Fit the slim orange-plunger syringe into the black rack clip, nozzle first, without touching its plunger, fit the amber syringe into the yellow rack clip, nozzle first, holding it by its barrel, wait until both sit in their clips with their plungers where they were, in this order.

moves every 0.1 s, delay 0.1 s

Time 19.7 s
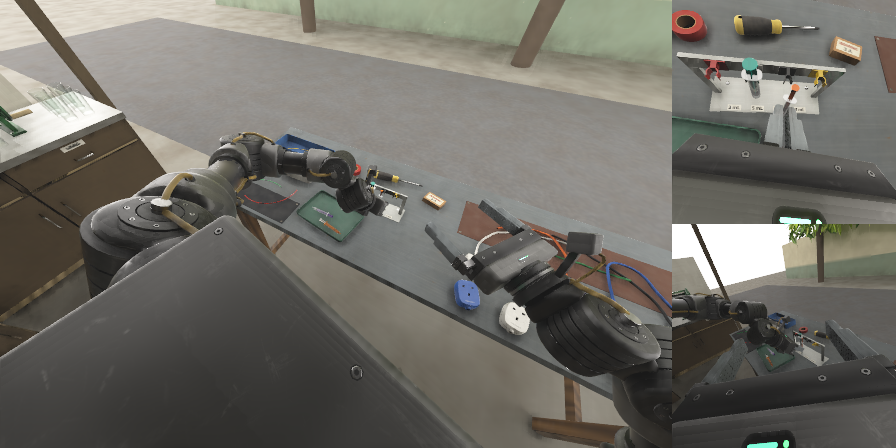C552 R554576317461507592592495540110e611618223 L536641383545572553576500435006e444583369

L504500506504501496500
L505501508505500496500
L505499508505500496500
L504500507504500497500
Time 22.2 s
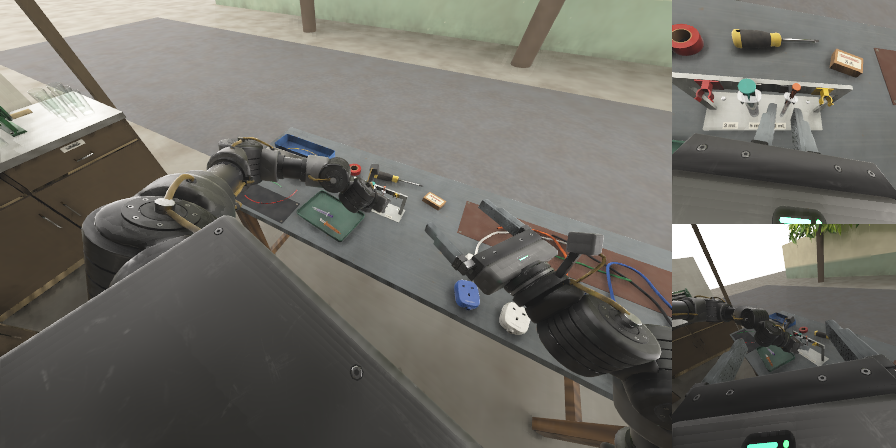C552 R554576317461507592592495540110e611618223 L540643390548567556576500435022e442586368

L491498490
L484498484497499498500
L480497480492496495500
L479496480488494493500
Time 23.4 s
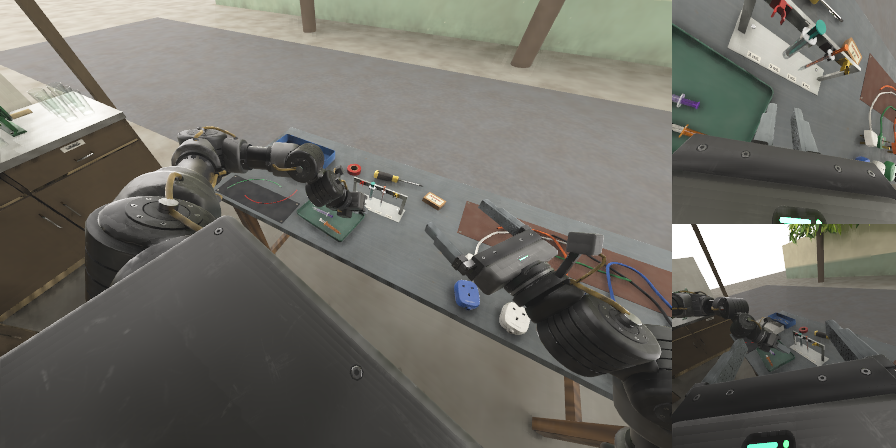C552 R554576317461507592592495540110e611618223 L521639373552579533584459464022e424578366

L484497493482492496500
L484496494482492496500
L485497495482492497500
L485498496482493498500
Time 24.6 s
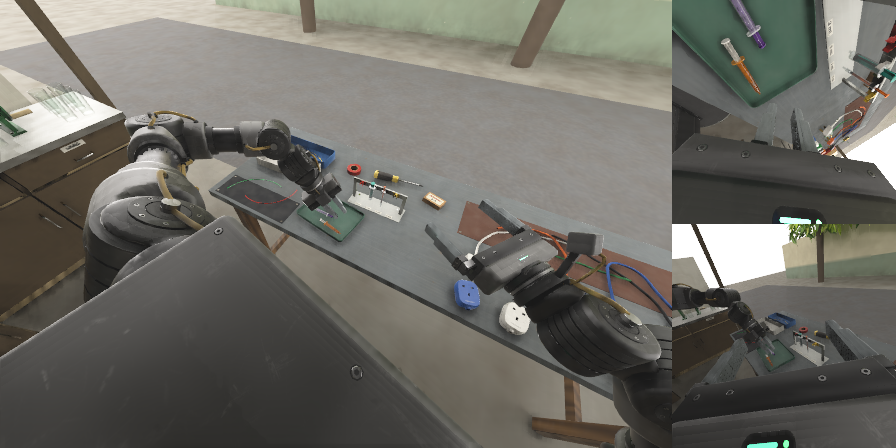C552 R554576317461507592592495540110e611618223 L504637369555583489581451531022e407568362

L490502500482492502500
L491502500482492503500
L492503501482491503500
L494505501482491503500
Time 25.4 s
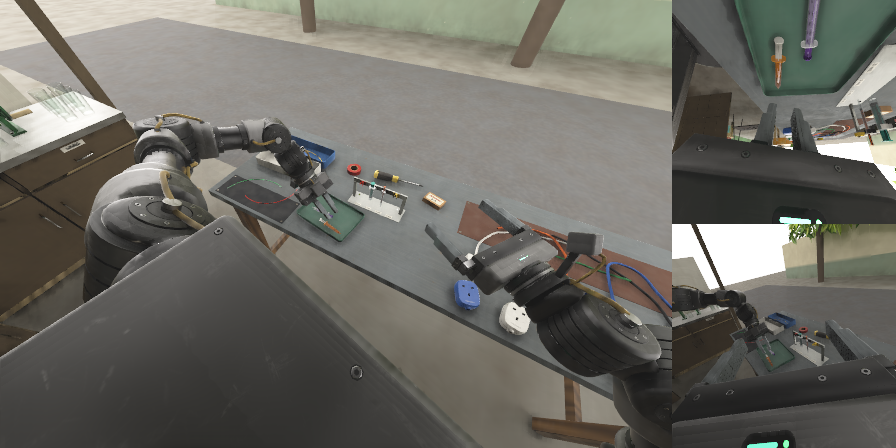C552 R554576317461507592592495540110e611618223 L498640370554575462572482567022e409570362

L500506502487493505500
L500506500491495504500
L500504500494497502500
hold
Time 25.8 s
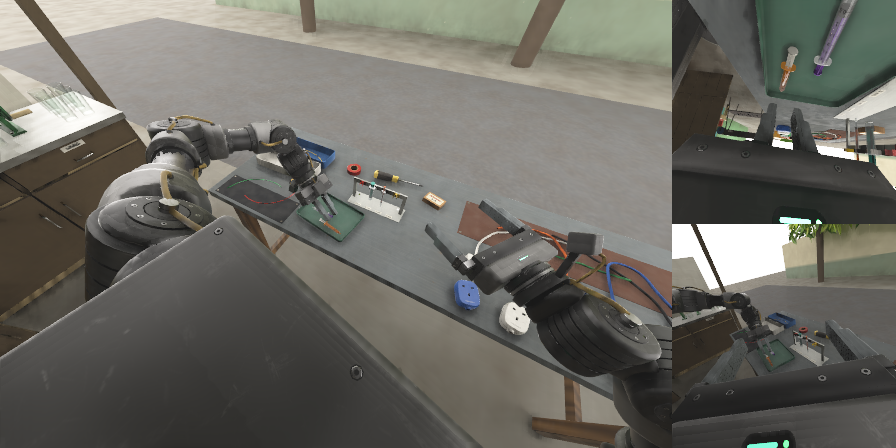C552 R554576317461507592592495540110e611618223 L497643370554571455566498575022e414572364

hold
L500500500500500501500
hold
L500500500500500500500
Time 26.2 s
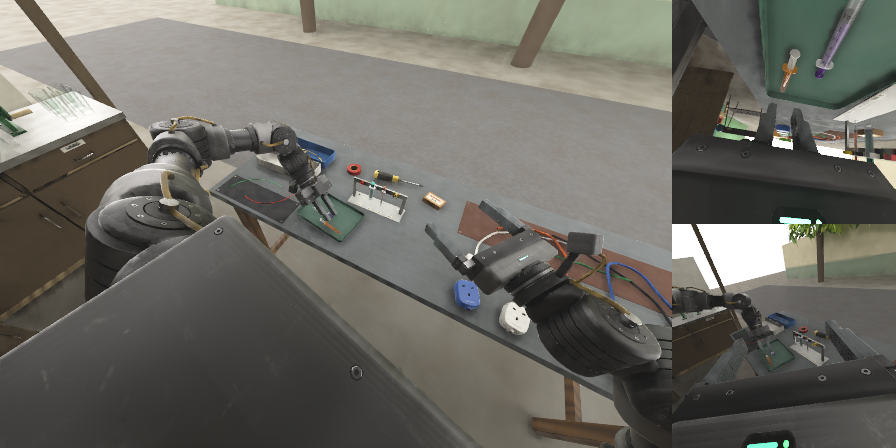C552 R554576317461507592592495540110e611618223 L497643370553571454566500576022e415572364

hold
hold
hold
L502508496
L504517492
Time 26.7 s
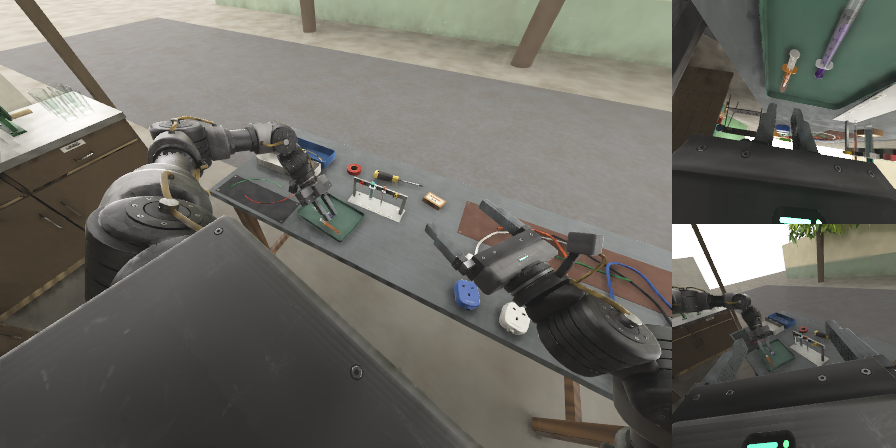C552 R554576317461507592592495540110e611618223 L497643370554571454566500575022e415572364

L504523492
L503523495
L501519498
L500513499
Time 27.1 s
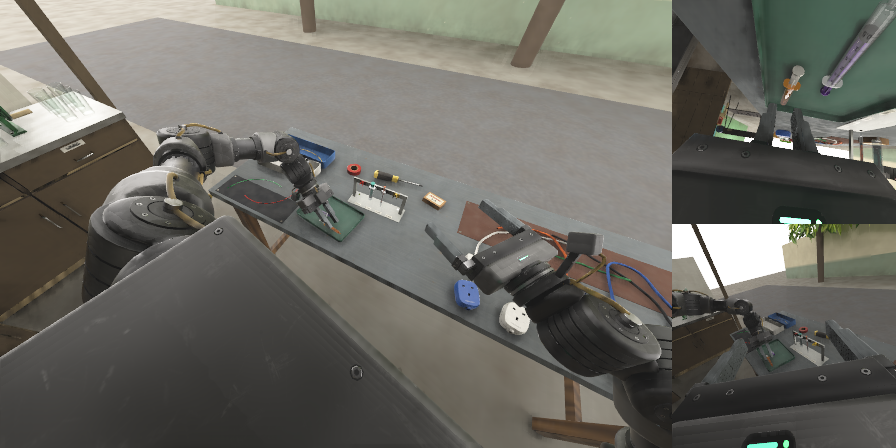C552 R554576317461507592592495540110e611618223 L498651368553571453566500575022e416576364

L500507500
L500504500
L500502500
hold
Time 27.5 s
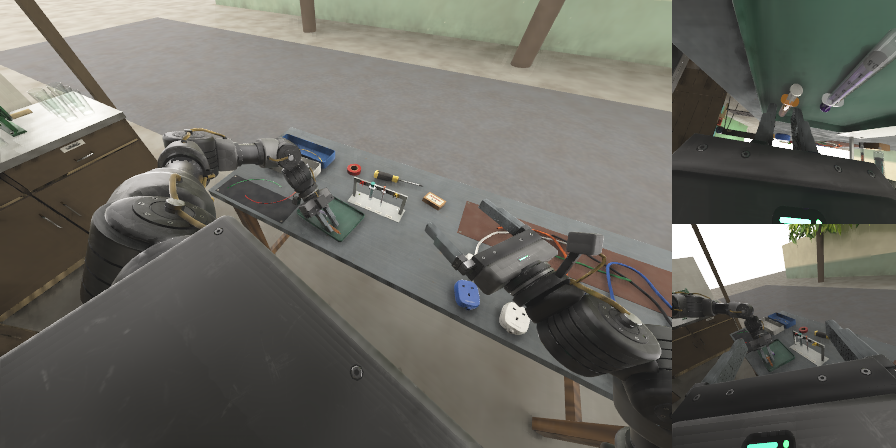C552 R554576317461507592592495540110e611618223 L499655367554571454566500575022e417578364

hold
hold
L500500500500500500479
hold
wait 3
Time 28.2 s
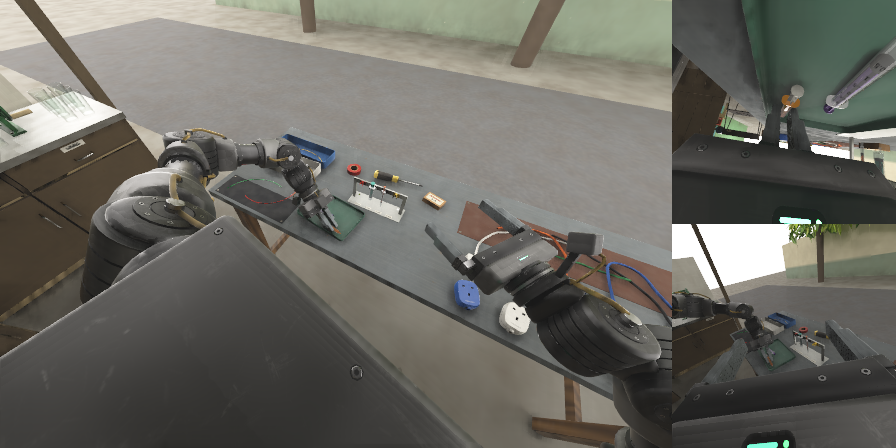C552 R554576317461507592592495540110e611618223 L499655367554570454566500575009e417578364

hold
L500499500
L500497500
L500494500
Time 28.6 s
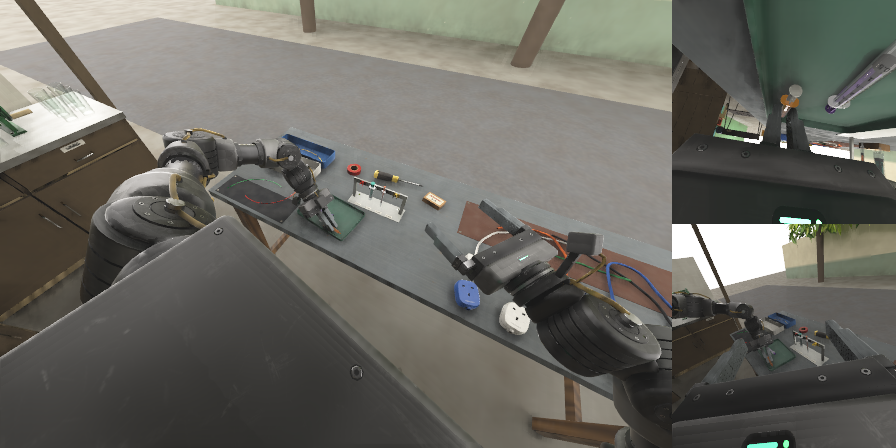C552 R554576317461507592592495540110e611618223 L498655367554571454566500575009e417578364

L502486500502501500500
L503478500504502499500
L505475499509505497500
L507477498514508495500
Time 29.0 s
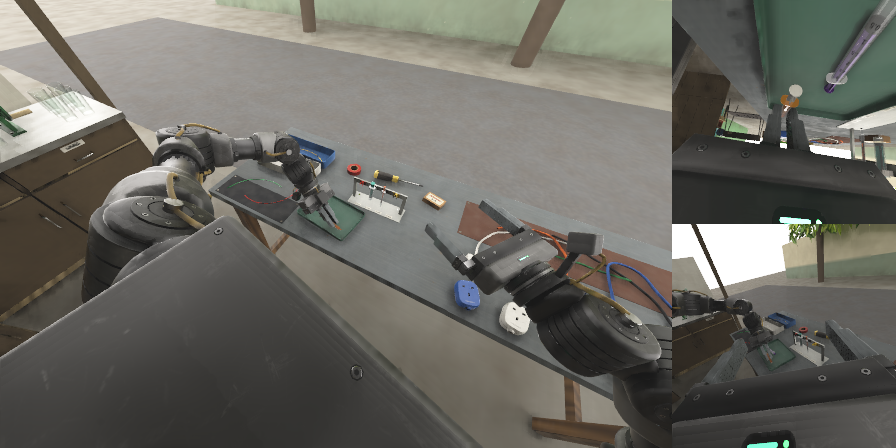C552 R554576317461507592592495540110e611618223 L499649368553572455567496574009e415576364

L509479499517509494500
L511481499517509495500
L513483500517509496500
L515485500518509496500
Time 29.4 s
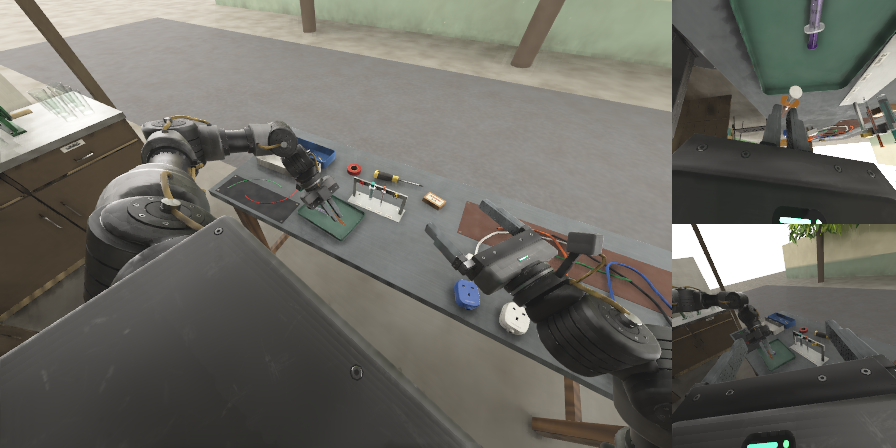C552 R554576317461507592592495540110e611618223 L503640367554577466574475562009e412571363

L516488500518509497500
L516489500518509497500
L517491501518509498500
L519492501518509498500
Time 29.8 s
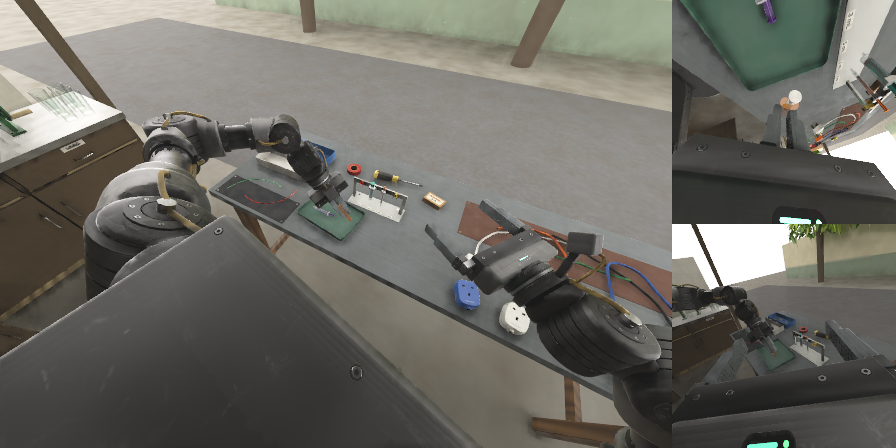C552 R554576317461507592592495540110e611618223 L509636367554582479580459544009e413570364

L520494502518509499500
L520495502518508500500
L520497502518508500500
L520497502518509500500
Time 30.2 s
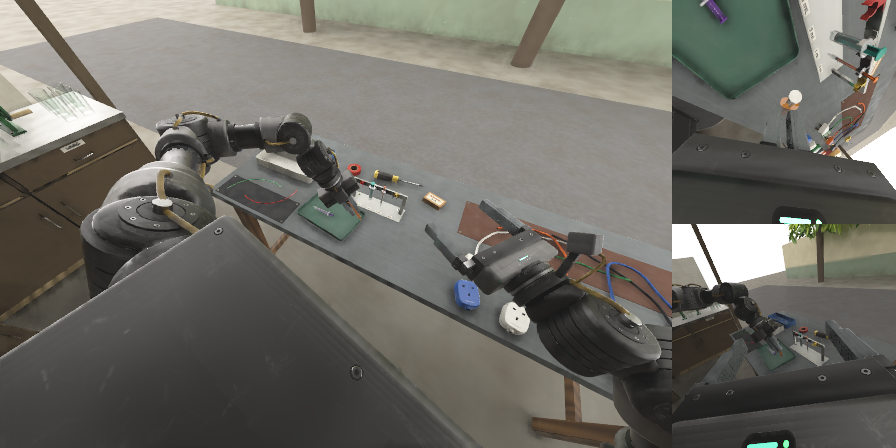C552 R554576317461507592592495540110e611618223 L518633368553585496584448519009e421571367

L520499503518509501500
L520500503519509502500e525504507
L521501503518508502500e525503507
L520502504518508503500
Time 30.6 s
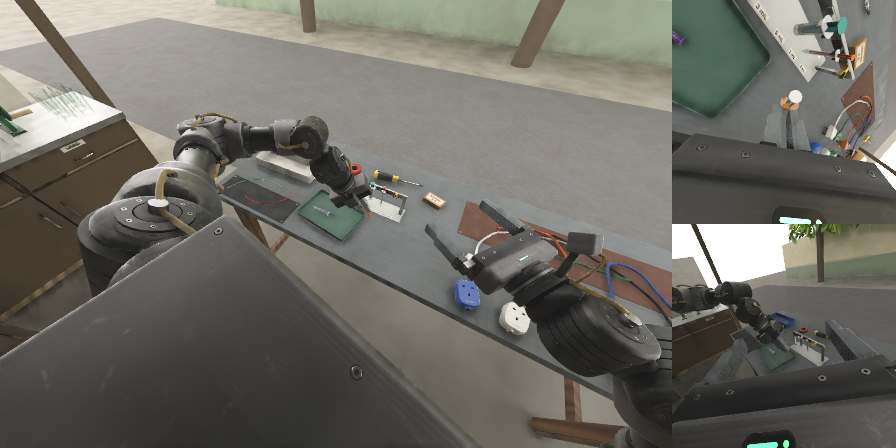C552 R554576317461507592592495540110e611618223 L525633369552585509585448498009e427573369

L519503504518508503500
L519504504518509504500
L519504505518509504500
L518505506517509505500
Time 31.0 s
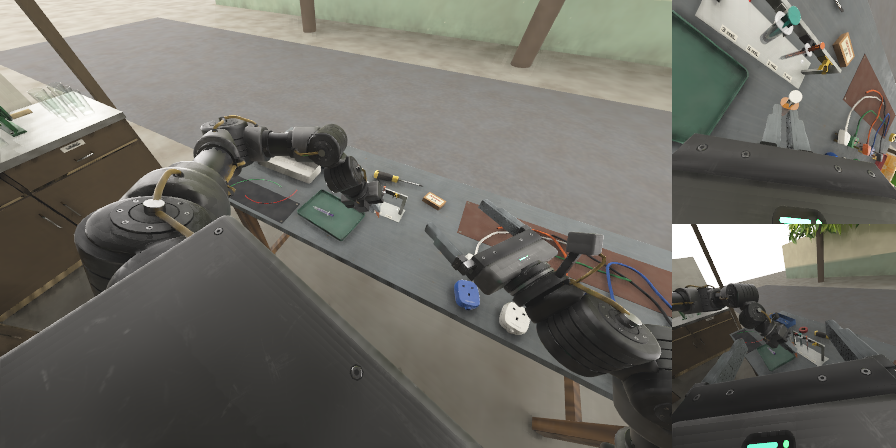C552 R554576317461507592592495540110e611618223 L533634371550583523586455475009e438575371

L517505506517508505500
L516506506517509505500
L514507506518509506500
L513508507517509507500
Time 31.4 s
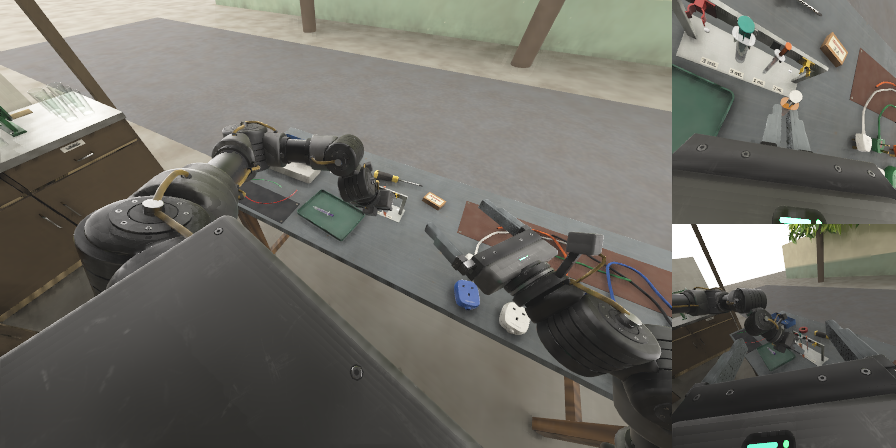C552 R554576317461507592592495540110e610618223 L540637373548579537584470455009e448578372

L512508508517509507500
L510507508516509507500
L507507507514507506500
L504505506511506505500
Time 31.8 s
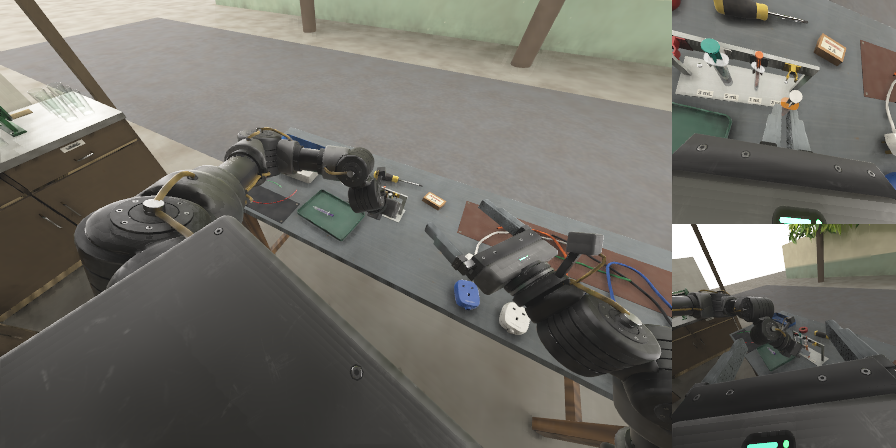C552 R554576317461507592592495540110e610618223 L545640377546574549579490440009e455581371

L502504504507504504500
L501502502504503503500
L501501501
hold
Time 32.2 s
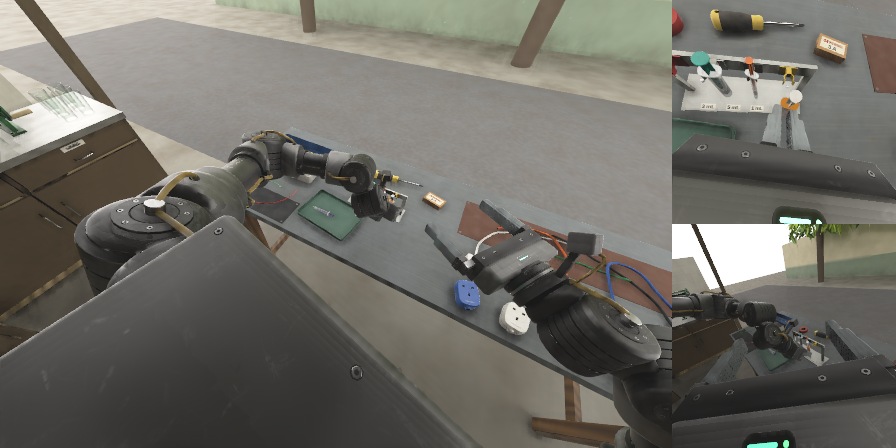C552 R554576317461507592592495540110e611618223 L546641378545572553576500435009e457583370

hold
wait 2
L504500506497500503500
L507500512494500505500
L508500513494500505500
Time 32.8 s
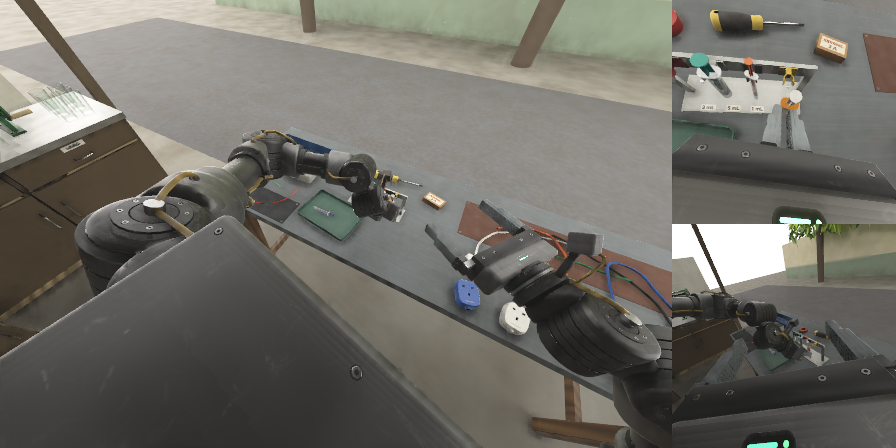C552 R554576317461507592592495540110e611618223 L546642379544573552576500435009e458582370

L506501510
L505500508
L503499506
L503499505499499500500
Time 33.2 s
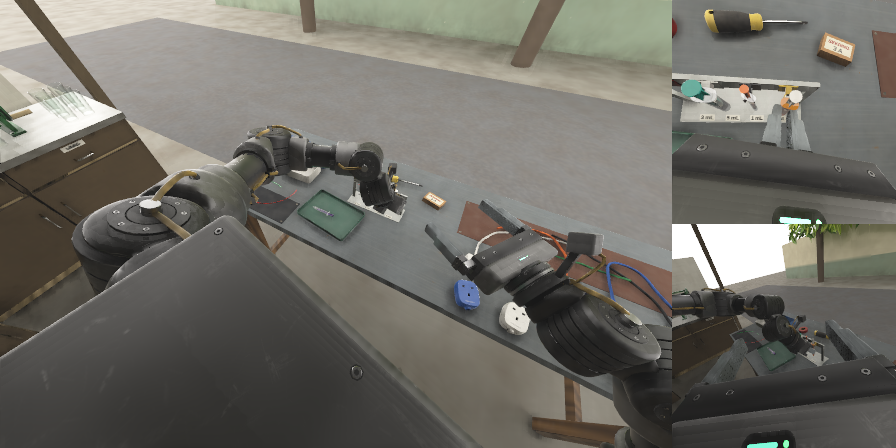C552 R554576317461507592592495540110e610618223 L549642383541578548576500435009e461580371

L503499505498499501500
L502501503497500501500
L500503500497500501500
L500505500499500501500
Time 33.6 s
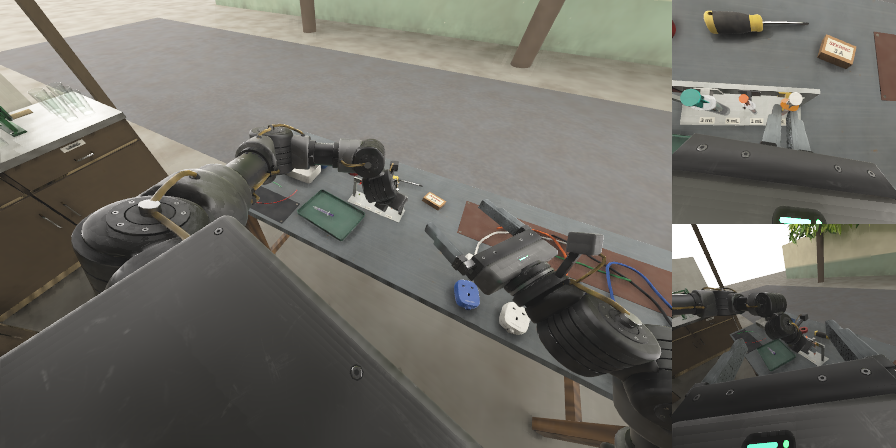C552 R554576317461507592592495540110e611618223 L550642385540579546576499435009e462580371

L500506500500500500500
L500504500501500500500
hold
L499502500500500500500
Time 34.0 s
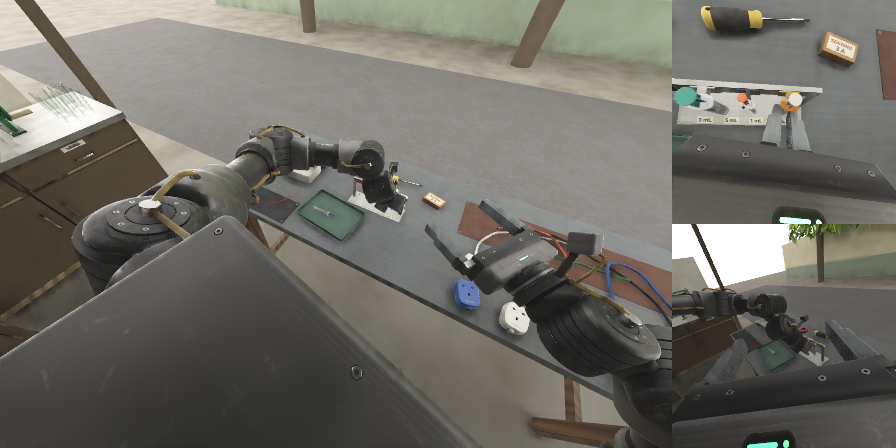C552 R554576317461507592592495540110e611618223 L550643385540579546576499435009e462580371

hold
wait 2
L500502500500500500515
hold
hold
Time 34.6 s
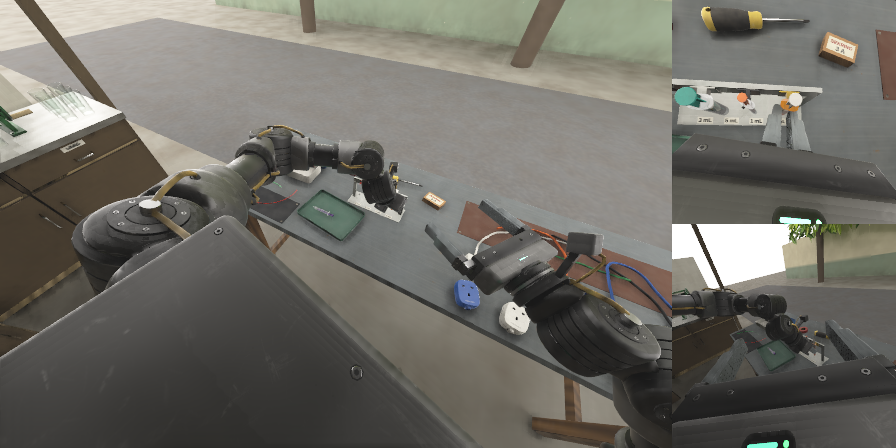C552 R554576317461507592592495540110e611618223 L550643385540579546576499435009e462580371

hold
L500500499
hold
L497499496
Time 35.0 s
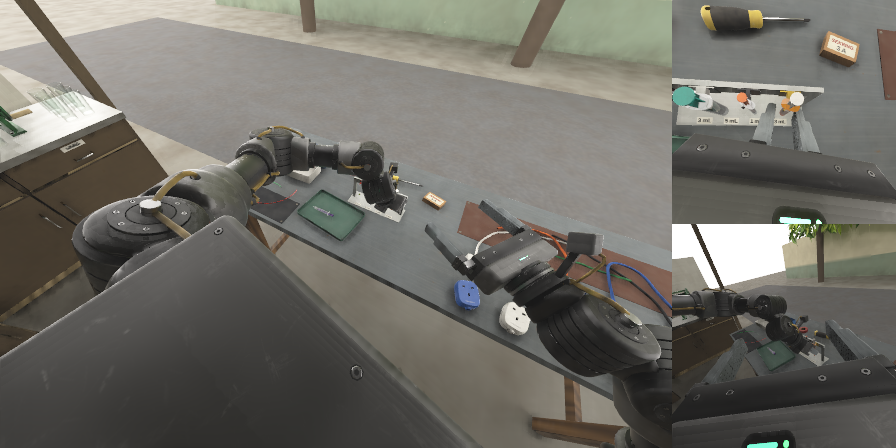C552 R554576317461507592592495540110e611618223 L550643385540579546576499435024e462580371

L492499490
L483495481500503500500
L474490471501507499500
L470480467503511497536e465490504
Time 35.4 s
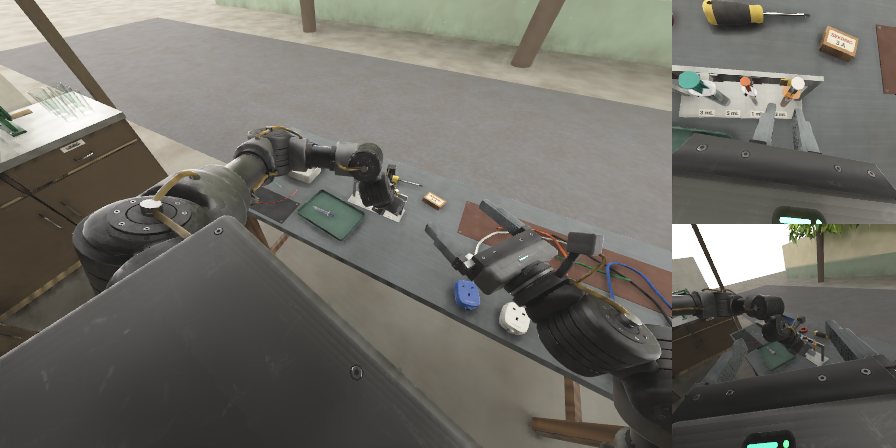C552 R554576317461507592592495540110e610618223 L546643381540579546575499434024e460580371

L471471468503514496500
L477465474503515496500
L484467482502512497500
L491475490502508498500
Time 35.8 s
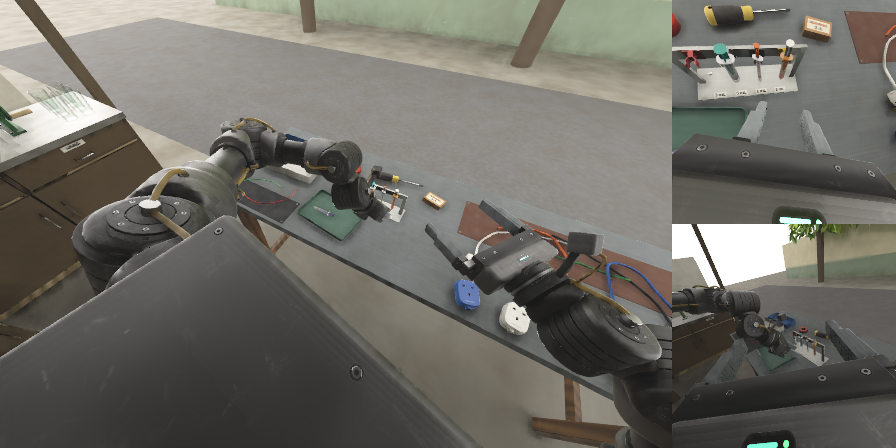C552 R554576317461507592592495540110e611618223 L536632369552575541563499422054e446575372

L497487496
hold
hold
hold
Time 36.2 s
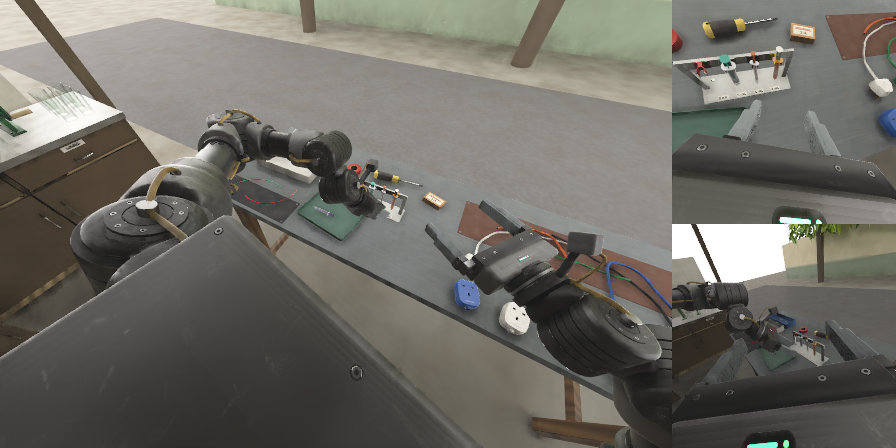C552 R554576317461507592592495540110e611618223 L533626366556574538557499418060e442572373

hold
hold
hold
hold
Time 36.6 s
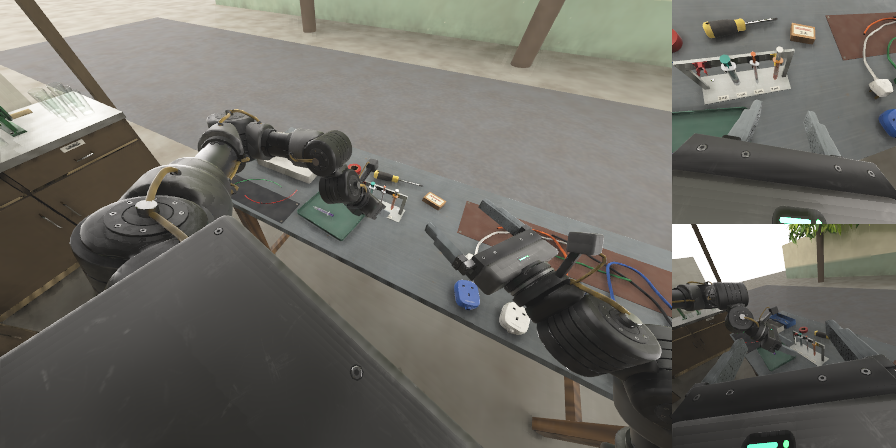C552 R554576317461507592592495540110e611618223 L533626366556574538557499418060e442572373

hold
hold
hold
hold
